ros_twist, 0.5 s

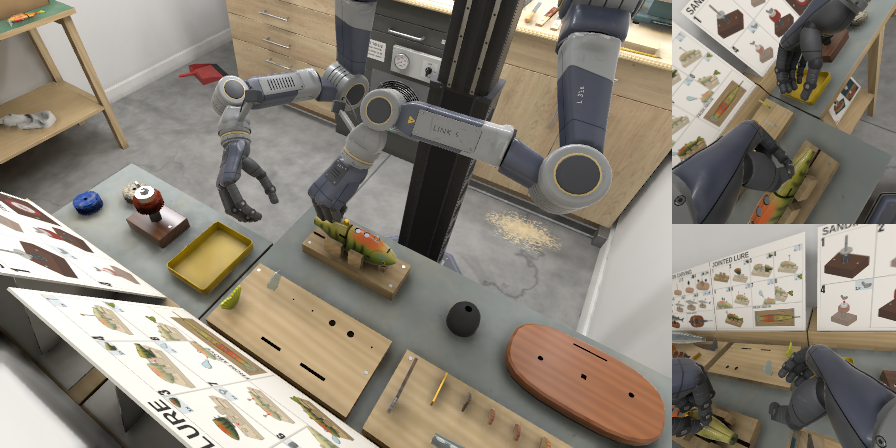R 481 -181 986, 0 75 -67, 100 0 0, 38, tips 15 20 124, 21 73 125, 4 73 125, -13 74 121, -28 76 110. L 416 -63 973, -9 5 -100, -91 40 10, 0, tips 16 -39 124, 17 -50 125, 6 -45 64, -10 -41 58, -21 -41 53. Base. Camera 878 237 1569, -56 -35 -75, -55 84 2

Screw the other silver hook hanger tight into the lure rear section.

right_twist: {linear: {x: 0.000, y: 0.000, z: 0.000}, angular: {x: 0.00, y: 0.00, z: 0.00}}
right_gripper: {position: 0.038}
right_thumb: {thumb_x: 0.000, thumb_y: 0.000, thumb_z: 0.000}
right_index: {index_x: 0.000, index_y: 0.000, index_z: 0.000}
right_middle: {middle_x: 0.000, middle_y: 0.000, middle_z: 0.000}
right_ring: {ring_x: 0.000, ring_y: 0.000, ring_z: 0.000}
right_little: {little_x: 0.000, little_y: 0.000, little_z: 0.000}
left_twist: {linear: {x: -0.001, y: -0.002, z: 0.000}, angular: {x: 0.22, y: 0.15, z: -1.97}}
left_gripper: {position: 0.000}
left_thumb: {thumb_x: 0.000, thumb_y: 0.000, thumb_z: 0.000}
left_index: {index_x: 0.000, index_y: -0.002, index_z: 0.000}
left_middle: {middle_x: 0.000, middle_y: 0.000, middle_z: 0.000}
left_ring: {ring_x: 0.000, ring_y: 0.000, ring_z: 0.000}
left_little: {little_x: 0.000, little_y: 0.000, little_z: 0.000}
cmd_vel: {linear: {x: 0.000, y: 0.000}, angular: {z: 0.000}}
